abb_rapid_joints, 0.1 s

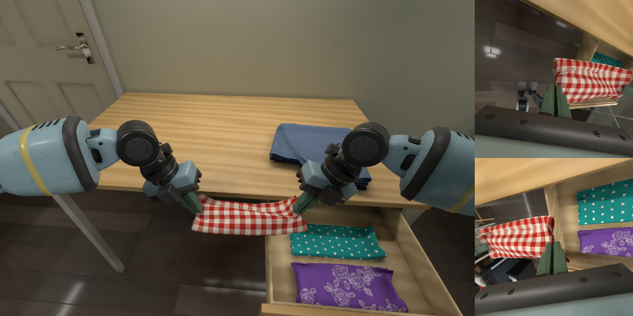R joints 110 39 -86 96 98 -70 50, 532 -115 872, -3 41 -91, 5 -91 -41, 3. L joints 114 44 -92 103 97 -65 60, 515 131 870, 2 -40 -92, 6 -92 40, 3. Torso joints 380. Base. Head 5 40. Camera 208 6 1292, 76 6 -65, 8 -100 0
T_ROB_R: MoveAbsJ [109.9,39.1,-85.7,95.7,98.0,-70.5,50.3], vmax, fine, tool0;
T_ROB_R: g_MoveTo 2.8;
T_ROB_L: MoveAbsJ [113.6,44.0,-91.7,102.8,96.9,-65.2,59.8], vmax, fine, tool0;
T_ROB_L: g_MoveTo 2.8;
Set_torso [380.5];
Set_base [0.0,0.0,0.0];
Set_head [4.6,40.2];

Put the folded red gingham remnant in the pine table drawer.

T_ROB_R: g_MoveTo 3.2;
T_ROB_L: MoveAbsJ [113.6,44.0,-91.7,102.8,96.9,-65.1,59.8], vmax, fine, tool0;
T_ROB_L: g_MoveTo 0.0;
Set_base [-3.6,-34.4,0.0];
Set_head [4.6,40.1];
